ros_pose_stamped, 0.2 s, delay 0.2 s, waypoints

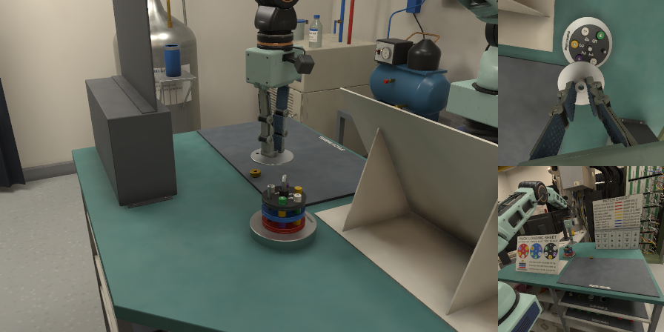R 690 -2 164, 0 -1 -100, 92 39 0, 20. Base. Camera 1080 687 470, -40 -82 -41, -90 44 0
pose: {position: {x: 0.6896, y: -0.0022, z: 0.1636}, orientation: {x: 0.553, y: 0.833, z: -0.004, w: 0.002}}
gripper: {position: 0.0197}
base: {forward: 0.0000, left: 0.0000, turn_left: 0.000}

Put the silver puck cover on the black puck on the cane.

pose: {position: {x: 0.6969, y: 0.0495, z: 0.1641}, orientation: {x: 0.344, y: 0.939, z: 0.000, w: 0.002}}
gripper: {position: 0.0108}
base: {forward: -0.0003, left: 0.0001, turn_left: 0.000}
